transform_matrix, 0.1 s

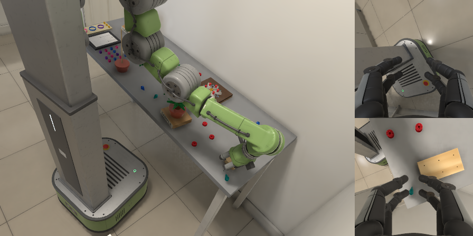R 143 -603 849, 18 27 -95, 85 -53 0, 21, tips 18 -19 147, 18 18 146, -18 18 146, -18 -19 147. L -29 273 520, -33 -26 -91, 54 74 -41, 50, tips 18 33 147, 18 -33 147, -18 -33 147, -18 33 147. Base. Camera -462 -688 1630, 60 34 -73, 61 -78 13
right matrix: 0.505 0.845 0.177 0.143 0.800 -0.535 0.273 -0.603 0.325 0.003 -0.946 0.849; gripper: 0.021; thumb: 0.018 -0.019 0.147; index: 0.018 0.018 0.146; middle: -0.018 0.018 0.146; ring: -0.018 -0.019 0.147
left matrix: -0.773 0.541 -0.333 -0.029 0.626 0.737 -0.256 0.273 0.107 -0.406 -0.908 0.520; gripper: 0.050; thumb: 0.018 0.033 0.147; index: 0.018 -0.033 0.147; middle: -0.018 -0.033 0.147; ring: -0.018 0.033 0.147
base: 0.000 0.000 0.000

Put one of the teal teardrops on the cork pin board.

right matrix: 0.495 0.850 0.180 0.124 0.800 -0.527 0.286 -0.606 0.338 0.002 -0.941 0.835; thumb: 0.018 -0.019 0.146; middle: -0.018 0.018 0.147
